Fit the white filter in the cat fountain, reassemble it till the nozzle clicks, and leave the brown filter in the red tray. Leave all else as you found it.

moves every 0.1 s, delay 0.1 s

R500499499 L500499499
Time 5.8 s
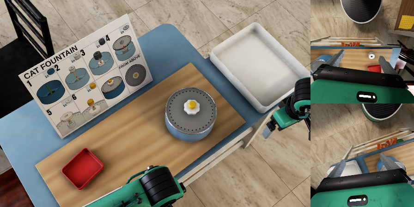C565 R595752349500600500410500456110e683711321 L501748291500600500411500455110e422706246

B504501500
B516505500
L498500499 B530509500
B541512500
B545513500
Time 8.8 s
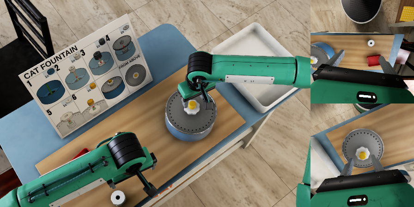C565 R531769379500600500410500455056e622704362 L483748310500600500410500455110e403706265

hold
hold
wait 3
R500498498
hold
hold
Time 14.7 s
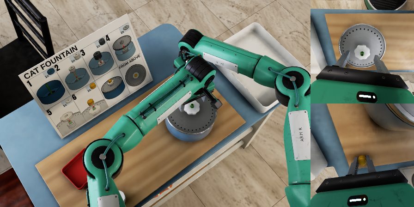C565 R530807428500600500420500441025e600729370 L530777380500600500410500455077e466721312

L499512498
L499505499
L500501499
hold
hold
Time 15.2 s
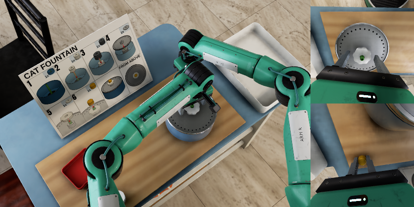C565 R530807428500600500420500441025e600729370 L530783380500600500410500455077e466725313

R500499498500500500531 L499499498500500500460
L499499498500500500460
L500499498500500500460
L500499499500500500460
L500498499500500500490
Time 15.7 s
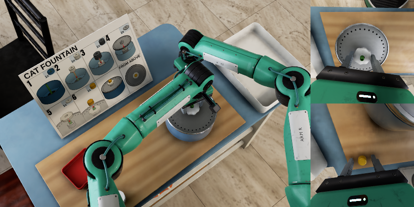C565 R530807428500600500420500441056e600729370 L530783380500600500410500455054e465725313

L499493499500500500490
L499485498500500500490
R499498499 L500475498e503486498
L499469498
L495475499
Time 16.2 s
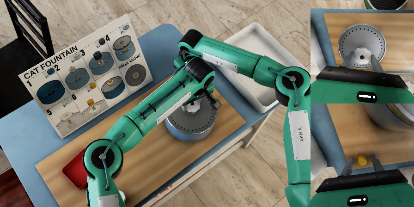C565 R530807428500600500420500441056e600729370 L530775380500600500410500455054e466721312

L488487500
L475497503
R500498499 L462503505
R500492498 L452508506
R500484498 L450512506e471509492
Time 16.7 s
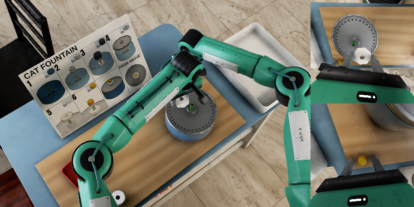C565 R530807428500600500420500441056e600729370 L517772382500600500410500455054e460719311

R500474497 L450517506e473508491
R500465494500501500500 L451522506
R500459482500502500500 L456529506
R500458470500503500500 L461535505
R500461461500504500500 L469541503501500500500
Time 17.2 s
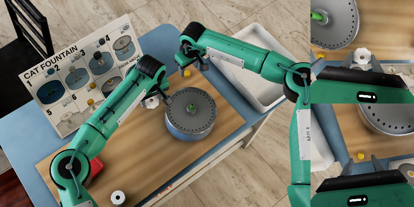C565 R530793425500600500419500442056e604722369 L494782385500600499410500456054e445725306

R500464456500504500500e518477494 L476545502e492525497
R500468454499505500500e516478493 L486541501e498522500
R500470451499505500500 L493534500e503519502
R500475449499505500500 L498523499
R500479449499505499500 L500513499
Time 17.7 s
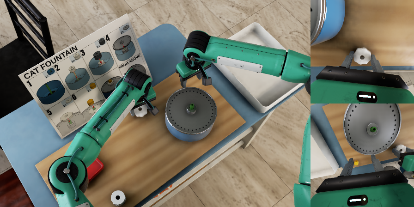C565 R530773400500600501414500449056e616709365 L483806387500600500410500456054e441736305

R500488451499505499500 L500506498
R500498458499505500500
R500506472
R499510486
R499508495
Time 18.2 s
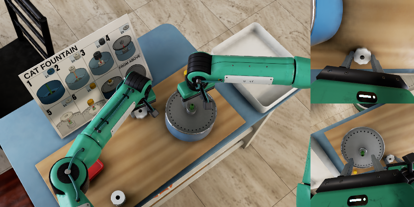C565 R531771380500600500411500455056e622705363 L483808386500600500410500456054e441738305

hold
hold
hold
R500505499
R500513499e496503502
R500523498
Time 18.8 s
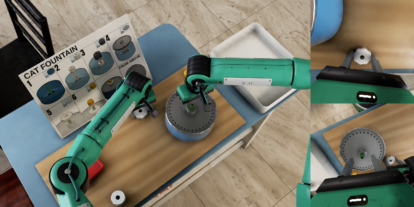C565 R531775380500600500411500455056e621707364 L483808386500600500410500456054e441738305

R499527498
R500524498
R500516499
R500507499501500500500
hold
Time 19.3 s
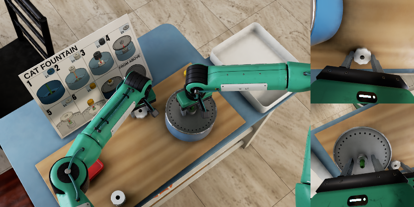C565 R531786380500600500411500455056e620711365 L483808387500600500410500456054e441738305

hold
R499498498500500500460 L499499499500500500524
R499499498500500500460
R500499499500500500460
hold
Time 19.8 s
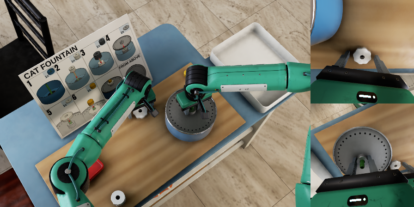C565 R531786380500600500411500455034e620711365 L483808387500600500410500456078e441738305

R500498499
R499493499
R499485499
R499472499
R500462499e500483495
R500463498
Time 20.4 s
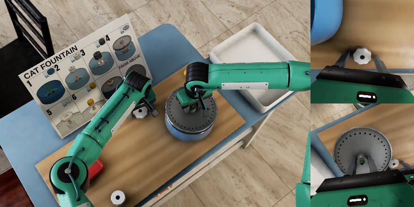C565 R530780380500600500411500455033e621709364 L483808387500600500410500456078e441738305

R500470500
R502481509 L500499499
R504488520 L500498499
R507492534 L500493499
R509494545 L501486498
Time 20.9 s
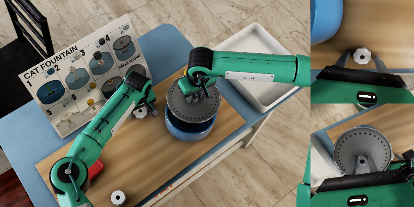C565 R532767384500600500411500455033e622704363 L483808387500600500410500456078e441738305

R511496550 L504474498
R511498551e488506505 L508463497
R511500551e485505505 L515457496
R511502551e481507506 L523456494
R511505548501501500500 L531458494
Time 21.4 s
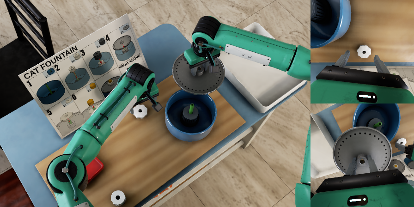C565 R537766410500600499411500455033e618707364 L487794386500600500410500455078e442731305

R509506542 L537462493e521480507
R506508529 L540468492e524482508
R503507516 L543473491e527485508
R501504505 L546479491
L548483491
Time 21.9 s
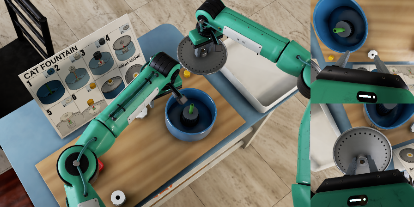C565 R541770430500600499410500456033e611712367 L507775383500600500410500455078e452720308

L546491491
L540500492
L526506495
L513508497500500499500
L503506498
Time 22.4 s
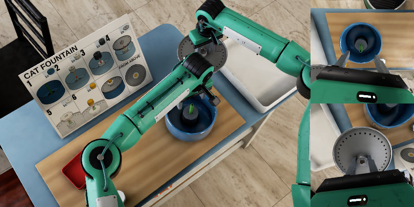C565 R542771430500600500410500456033e611712367 L529772380500600500410500456078e466719312

hold
hold
hold
L500504498
L500512497e502506502
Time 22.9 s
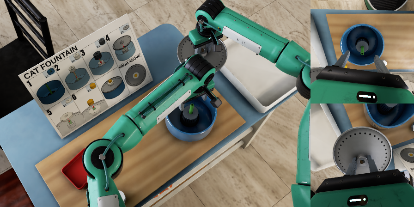C565 R541771430500600500410500456033e611712367 L530774380501600500411500455078e466721312

L500524497e501511502
L500532498e501516502
L499538499
L499537499
L500529499
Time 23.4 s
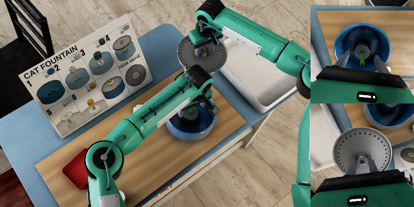C565 R541771430500600500410500456033e611712367 L530788380500600500410500455078e465727313

L500517498501500501500
L500507498
hold
L499499499
hold
hold
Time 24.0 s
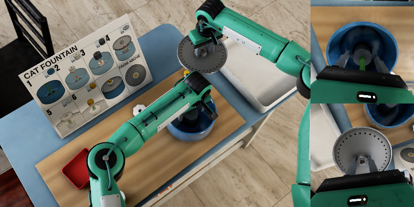C565 R541771430500600500410500456033e611712367 L530797380500600500410500455078e466732313

hold
L500499498500500500460
L500499498500500500460
L500499499500500500460
L499499499500500500460
L499499498500500500490
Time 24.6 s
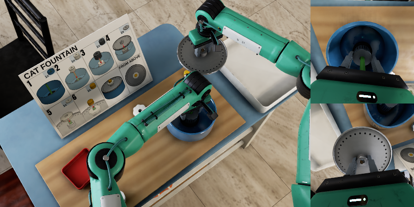C565 R541771430500600500410500456033e611712367 L530797380500600500410500455055e466732313

L499499498500500499490
L500495499500500499490
L500489499
L500478499
L500467498e503482500
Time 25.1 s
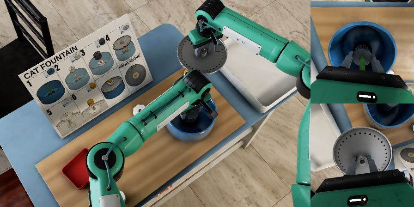C565 R541771430500600500410500456033e611712367 L530794380500600500410500455055e466731313

L499458498
L499455498
L499455498
L499457499
L498467497e504483498
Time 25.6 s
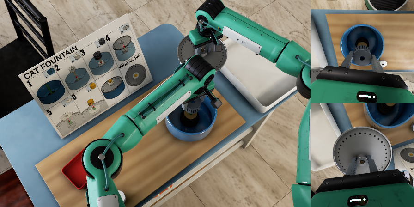C565 R541771430500600500410500456033e611712367 L530772380501600500411501455055e466720312

L496479496
L487492492
L475503487
L464511482500500500500
L457517478e455508487
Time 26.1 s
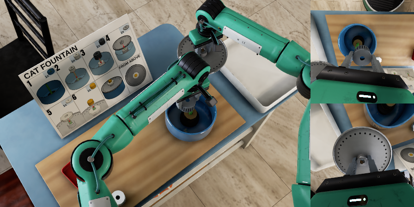C565 R541771430500600500410500456033e610712367 L522766376500600500410500455055e460715310

L456521477e455509484
L457524478e457513483
L459527479e461517483
L460530479e463516481
L462534480
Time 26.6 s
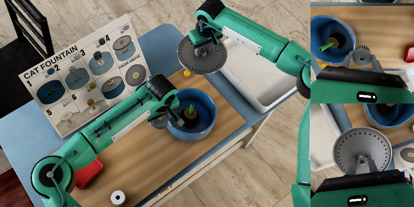C565 R541771430500600500410500456033e611712367 L500780365500600500410500456055e436721301

L465537482
L473537486
L483535491
L493527495
L497518498
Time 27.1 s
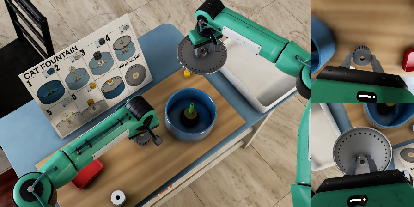C565 R541771430500600500410500456033e611712367 L486799358500600500410500456055e422731293

L499510498
L500503499
hold
hold
hold
L499499498500500500523
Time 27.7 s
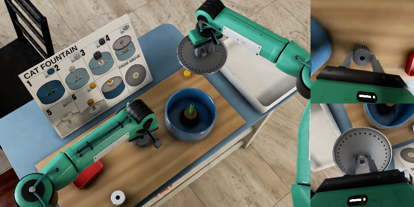C565 R541771430500600500410500456033e611712367 L486803358500600500410500456055e422734292

hold
L500499499
L500499499
Re496502501 L500496499e501496501
L499490499
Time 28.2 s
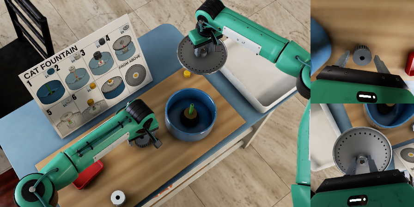C565 R541771430500600500410500456033e611712367 L486803358500600500410500456078e422734293

L500479499
L500470498
L506463501
L515462507
L527465512e524483516
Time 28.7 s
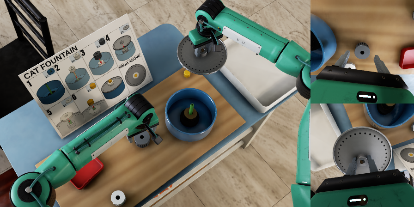C565 R541771430500600500410500456033e611712367 L486793358500600500410500456078e422728292

L536470516e533485521
L541474519e540486523
L544477520
L545480520
L546483521
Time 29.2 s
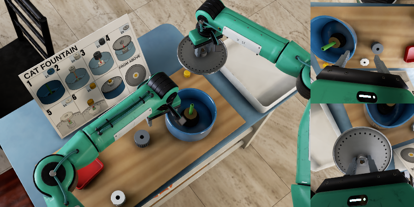C565 R542771430500600500410500456033e611712367 L505776368500600499410500455078e440719303

L544489520
L542496519e549501515
L532502515e538504510
L518507508e523505506
L507507503
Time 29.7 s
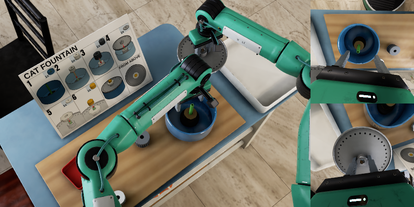C565 R542771430500600500410500456033e611712367 L528772379500600499410500455078e464719311

L501503500
hold
hold
L500505498
L499513498
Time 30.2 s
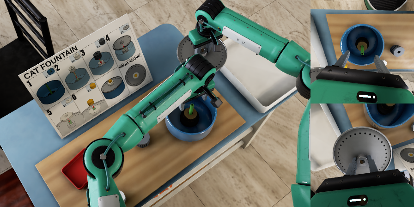C565 R541771430500600500410500456033e611712367 L530774380500600500410500455078e466719312

L499525498
L500534498
L500538498
L500536498
L499527498501500500500e501515501
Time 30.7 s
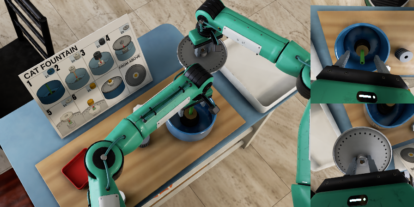C565 R541771430500600500410500456033e611712367 L530786380500600500410500455078e466728313

L499517499e503507501
L499507499e503504501
hold
hold
hold
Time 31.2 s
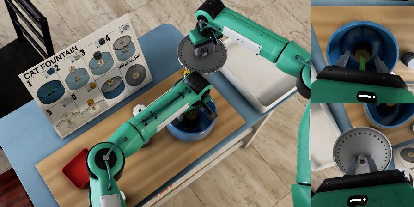C565 R541770430500600500410500456033e611712367 L530797380500600500410500456078e466732313

L500499499500500500460
L500499499500500500460
L500499498500500500460
L499498498500500500460
L499498498500500500490
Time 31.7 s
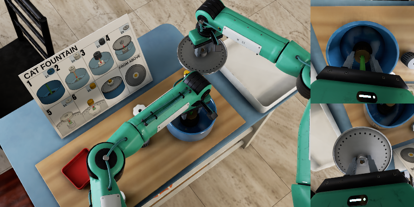C565 R541771430500600500410500456033e611712367 L530797380500600500410500455047e466732313

L499499499501500500490
L500498499501500500490
L500492498500500500500
L500484498
L499472498
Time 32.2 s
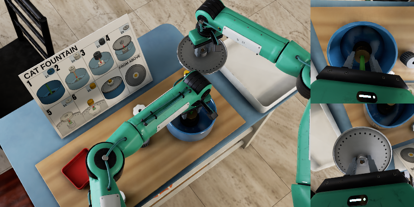C565 R541771430500600500410500456033e611712367 L530795380500600500410500456046e466731313

L499461499
L499454499e503476498
L500455498
L500459498
L499467498
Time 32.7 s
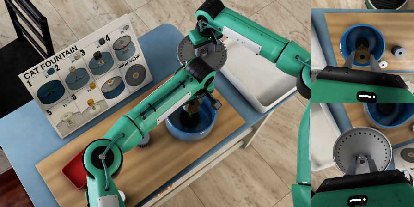C565 R541771430500600500410500456033e611712367 L530774380500600500410500455046e466721312

L492479495
L484490490
L470499484e468499492
L460503479e458500488
L453506476e451503483
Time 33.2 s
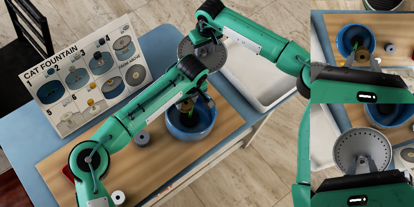C565 R541771430500600500410500456033e610712367 L523767376500600501410500456046e458716310

L452507474e452505481
L451509474e453506478
L450509474e455506476
L451510474e458506474
L450510473
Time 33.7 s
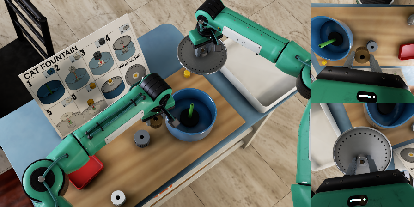C565 R541771430500600500410500456033e611712367 L498772364500600501410500456046e432717298

L451510474
L451510474
L452512474
L452512475e468508465
L451513475e470506463
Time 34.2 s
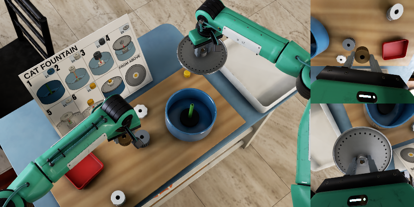C565 R541771430500600500410500456033e611712367 L470779349500600501410501456046e410722280

L452513475
L453515475
L453516475
L456518477
L462518479e486507470
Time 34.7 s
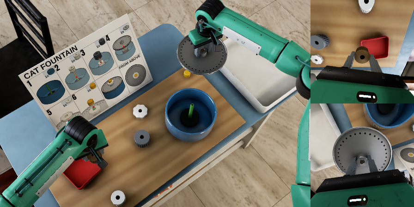C565 R541771430500600500410500456033e611712367 L444787336500600501410500456046e396727259

L475516486e491506480
L487511493e496507491
L495507497e499504498
L499502498
hold
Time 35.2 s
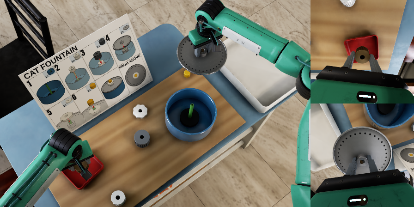C565 R541771430500600500410500456033e611712367 L435794331500600500410500456046e391730249

hold
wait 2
L501499500
hold
L501499500
hold
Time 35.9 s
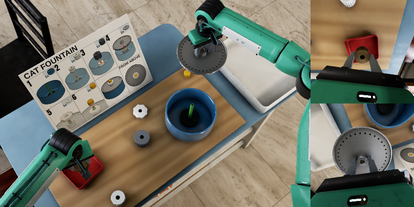C565 R541771430500600500410500456033e611712367 L435794331500600500410500456046e391730250

hold
hold
L500504498
L500508497
L500513497
L500514498
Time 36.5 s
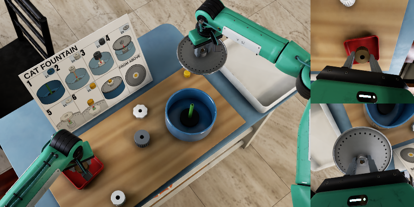C565 R541771430500600500410500456033e611712367 L435796331500600500410500456046e391731249

L500513499
L501509499
L501505499500500500500
hold
hold
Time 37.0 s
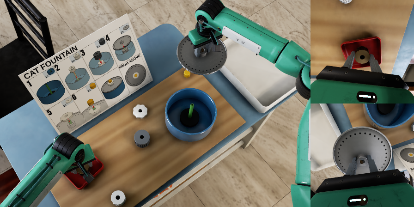C565 R541771430500600500410500456033e611712367 L435802330500600500410500456046e391734250

hold
L500499499500500500522
hold
hold
hold
L500495499
